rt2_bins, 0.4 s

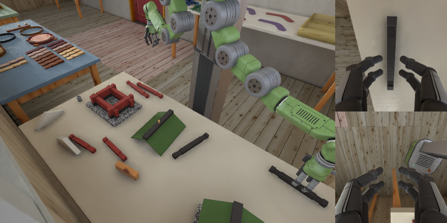R 69 -496 110, 0 0 -100, -34 94 0, 33, tips 19 -25 146, 18 24 146, -18 24 147, -18 -24 147. L 47 772 51, 0 0 -100, 96 26 0, 38, tips 18 27 146, 18 -27 146, -18 -27 147, -18 27 146. Base. Camera 670 801 756, -36 -62 -70, -87 49 0

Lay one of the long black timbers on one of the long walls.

0 127 130 127 128 128 128 188 128 128 128 128 128 128 128 128 128 128 128 128 129 126 102 128 128 128 201 128 123 128 128 132 128 128 134 129 128 121 128 128 128 128
